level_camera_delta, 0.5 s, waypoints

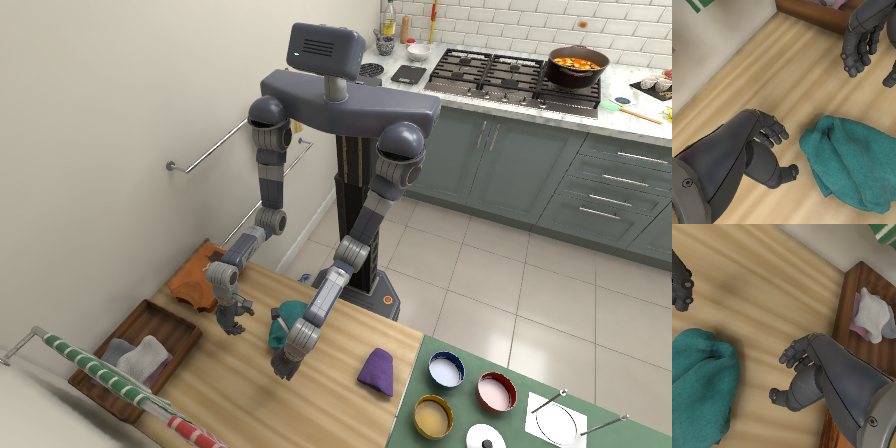R -356 1027 498, 31 90 30, -57 43 -70, 42, tips 15 19 125, 21 75 126, 4 75 125, -13 76 122, -27 78 109. L -198 1031 385, 11 89 44, 73 -37 57, 42, tips 15 -18 124, 21 -75 125, 4 -75 125, -12 -75 122, -28 -77 109. Base. Camera 1899, -4 75 66, 100 6 0

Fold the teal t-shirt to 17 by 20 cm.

R487501503494472491501i500500500m500500500r500500500l500500500 L470524507500494495501t500500500m500500500l500500500 B500500500
